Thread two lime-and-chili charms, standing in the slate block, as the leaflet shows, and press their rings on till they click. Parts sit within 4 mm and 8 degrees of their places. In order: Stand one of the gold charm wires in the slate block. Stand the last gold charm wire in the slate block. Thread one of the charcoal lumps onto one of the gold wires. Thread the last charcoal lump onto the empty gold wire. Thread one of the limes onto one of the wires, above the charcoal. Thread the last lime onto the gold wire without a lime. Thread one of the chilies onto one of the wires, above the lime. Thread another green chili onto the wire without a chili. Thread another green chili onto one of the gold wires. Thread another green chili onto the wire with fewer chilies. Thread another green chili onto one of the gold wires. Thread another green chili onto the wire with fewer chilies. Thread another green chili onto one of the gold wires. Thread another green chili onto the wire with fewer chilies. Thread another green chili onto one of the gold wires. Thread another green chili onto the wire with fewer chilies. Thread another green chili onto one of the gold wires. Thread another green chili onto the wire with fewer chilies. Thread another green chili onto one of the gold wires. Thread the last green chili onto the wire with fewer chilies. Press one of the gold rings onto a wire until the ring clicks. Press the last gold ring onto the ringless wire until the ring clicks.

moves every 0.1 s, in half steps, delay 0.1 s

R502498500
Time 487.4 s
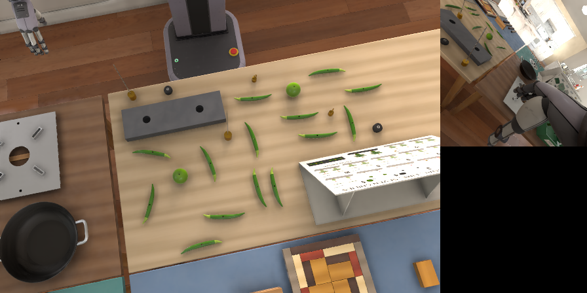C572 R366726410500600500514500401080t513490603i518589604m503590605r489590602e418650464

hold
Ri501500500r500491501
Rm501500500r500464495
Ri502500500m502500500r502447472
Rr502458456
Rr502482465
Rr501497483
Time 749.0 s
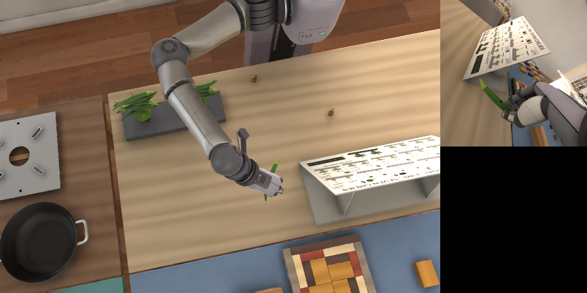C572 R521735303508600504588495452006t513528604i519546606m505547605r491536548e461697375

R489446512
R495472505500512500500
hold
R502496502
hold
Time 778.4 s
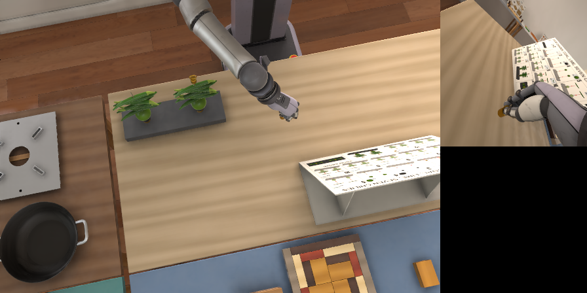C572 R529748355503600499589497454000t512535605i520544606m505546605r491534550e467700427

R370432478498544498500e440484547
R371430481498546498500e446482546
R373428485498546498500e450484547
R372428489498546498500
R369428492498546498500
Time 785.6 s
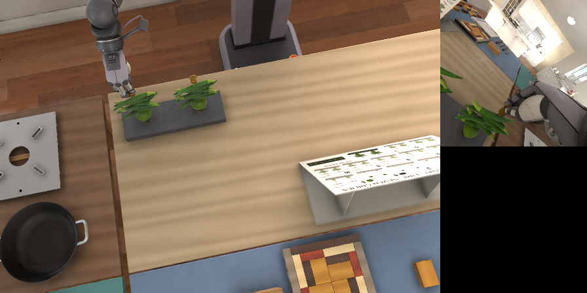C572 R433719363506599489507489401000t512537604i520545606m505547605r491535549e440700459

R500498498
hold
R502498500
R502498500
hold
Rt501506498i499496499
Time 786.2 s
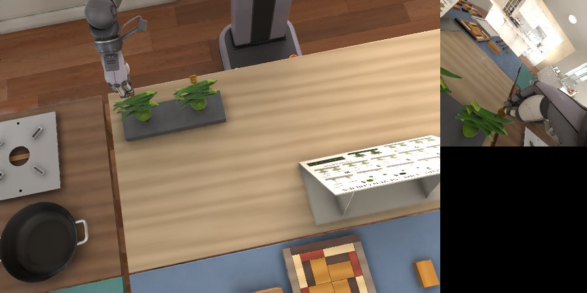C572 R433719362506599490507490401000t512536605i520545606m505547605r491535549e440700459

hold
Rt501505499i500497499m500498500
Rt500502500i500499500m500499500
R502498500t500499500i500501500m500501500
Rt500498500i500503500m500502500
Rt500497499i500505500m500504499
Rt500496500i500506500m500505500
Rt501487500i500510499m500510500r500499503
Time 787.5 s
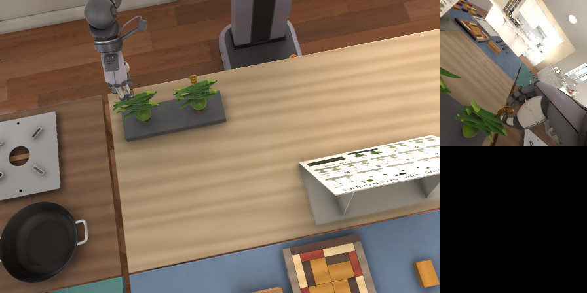C572 R433719362506599490507490401022t512522605i520557605m505556605r492533555e440699459

Rr500500501
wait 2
R501482506t500492500i500507500m500508500
R499466514t500485500i500514500m500515500
R495448536
R492440562
R487440587
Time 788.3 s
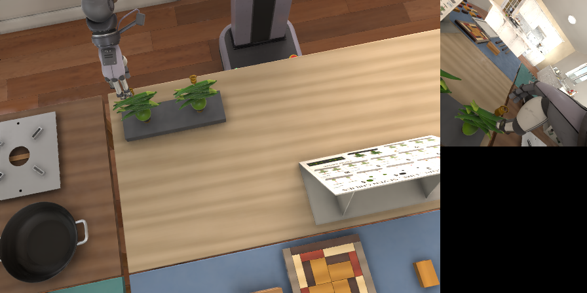C572 R432712366505599490507490401049t512508605i520570605m505571605r492533555e439699461

R484444603i500501500
R482452609
R483458605
R486466591
R490474571
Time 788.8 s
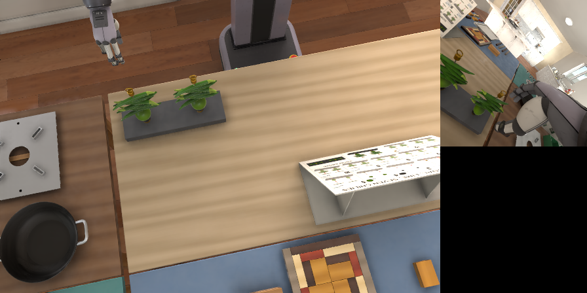C572 R428703387505599489507489401051t512507605i520571605m505571605r492533555e435707470

R495484546
hold
hold
hold
hold
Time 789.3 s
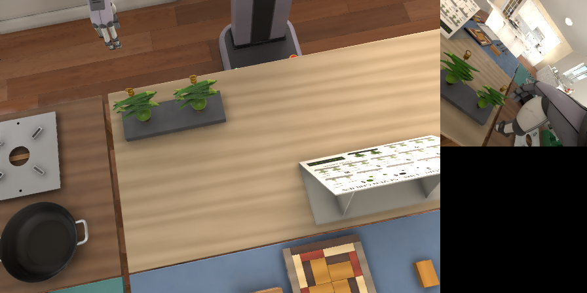C572 R427701392505599490507490401051t512507605i520571605m505571605r492533555e435709472

R502498500
hold
hold
hold
hold
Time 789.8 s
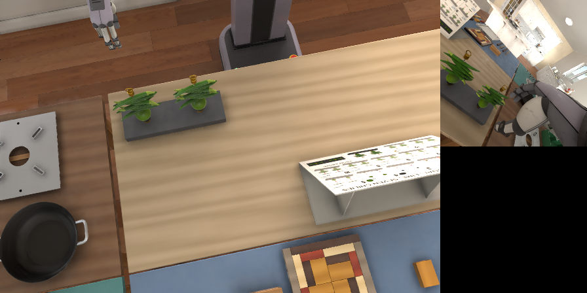C572 R427701392505599490507490401051t512507605i520571605m505571605r492533555e435709472

hold
hold
hold
hold
hold
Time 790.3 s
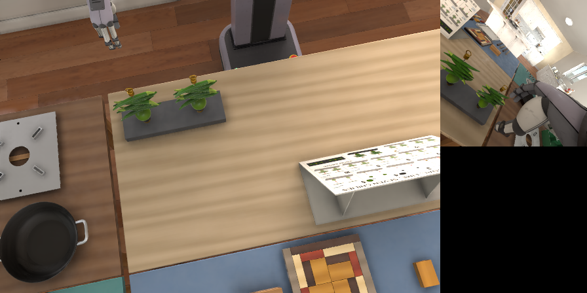C572 R427701392505599490507490401051t512507605i520571605m505571605r492533555e435709472

done
